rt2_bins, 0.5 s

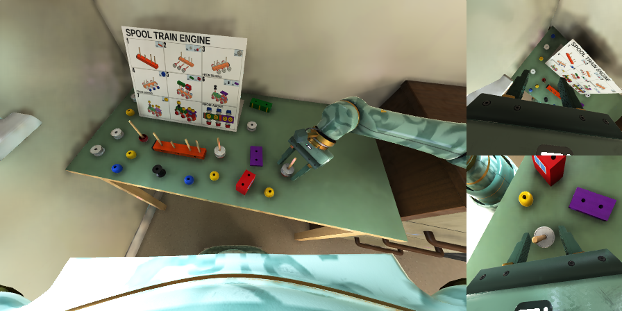R 407 -180 35, -25 43 -87, 87 50 0, 56. L 634 431 493, 30 5 -95, 27 -96 3, 58. Base. Camera 191 -1 489, 51 -1 -86, -1 -100 0

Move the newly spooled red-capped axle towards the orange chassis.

0 128 128 154 128 126 128 184 128 128 128 128 128 128 121 128 128 128
